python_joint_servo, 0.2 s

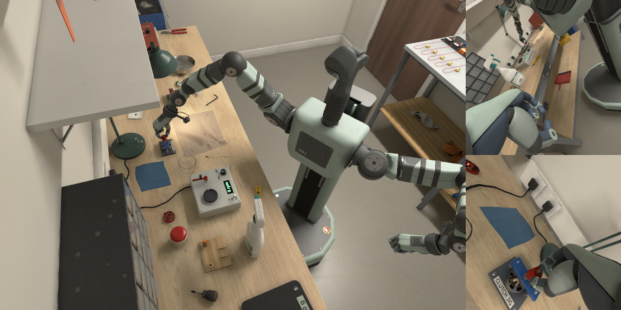R joints 156 28 -54 99 -25 -12 -23, 416 -579 83, 0 -1 -100, 93 -36 1, 6, tips 13 27 104, 13 53 105, 6 38 53, -9 36 47. L joints 57 116 140 111 84 -54 -149, 249 429 115, -1 0 -100, -34 94 0, 6, tips 14 -26 90, 15 -53 92, 5 -36 63, -9 -34 56. Torso joints 668. Base. Camera 924 238 1115, -48 -39 -79, -65 76 2
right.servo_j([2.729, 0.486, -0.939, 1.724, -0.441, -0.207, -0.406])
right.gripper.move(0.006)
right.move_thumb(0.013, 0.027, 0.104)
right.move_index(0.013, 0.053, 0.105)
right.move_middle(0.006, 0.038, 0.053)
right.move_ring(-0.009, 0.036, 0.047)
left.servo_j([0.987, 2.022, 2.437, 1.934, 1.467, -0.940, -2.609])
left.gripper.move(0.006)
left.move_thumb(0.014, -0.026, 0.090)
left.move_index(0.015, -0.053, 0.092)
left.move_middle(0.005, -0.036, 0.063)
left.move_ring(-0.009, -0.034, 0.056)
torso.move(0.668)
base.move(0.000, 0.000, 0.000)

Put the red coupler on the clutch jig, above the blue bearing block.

right.servo_j([2.724, 0.489, -0.935, 1.727, -0.440, -0.199, -0.407])
right.gripper.move(0.000)
right.move_thumb(0.014, 0.039, 0.100)
right.move_index(0.015, 0.041, 0.101)
left.move_index(0.014, -0.053, 0.092)
left.move_middle(0.005, -0.036, 0.062)
